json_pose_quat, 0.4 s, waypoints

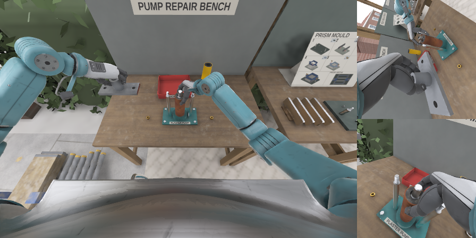R 538 -11 179, -7 42 -91, 99 16 0, 54, tips 16 12 124, 21 80 125, 4 81 125. L 504 261 311, 47 17 -87, -34 94 0, 33, tips 16 -23 124, 22 -71 125, 5 -71 125. Base. Head 0 58. Camera 112 0 652, 53 0 -85, 0 -100 0
{"right": {"position": [0.538, -0.011, 0.179], "rotation": [0.166, -0.632, -0.744, -0.140], "gripper": 0.054, "thumb": [0.016, 0.012, 0.124], "index": [0.021, 0.080, 0.125], "middle": [0.004, 0.081, 0.125]}, "left": {"position": [0.504, 0.261, 0.311], "rotation": [0.253, -0.165, 0.952, 0.043], "gripper": 0.033, "thumb": [0.016, -0.023, 0.124], "index": [0.022, -0.071, 0.125], "middle": [0.005, -0.071, 0.125]}, "base": [0.000, 0.000, 0.000], "head": [-0.001, 1.014]}

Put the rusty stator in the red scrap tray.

{"right": {"position": [0.537, -0.011, 0.186], "gripper": 0.035, "thumb": [0.017, 0.042, 0.118], "index": [0.021, 0.058, 0.121], "middle": [0.005, 0.068, 0.123]}, "left": {"position": [0.504, 0.260, 0.312], "rotation": [0.254, -0.165, 0.952, 0.043], "gripper": 0.019, "thumb": [0.015, -0.042, 0.119], "index": [0.021, -0.060, 0.122], "middle": [0.005, -0.063, 0.123]}}
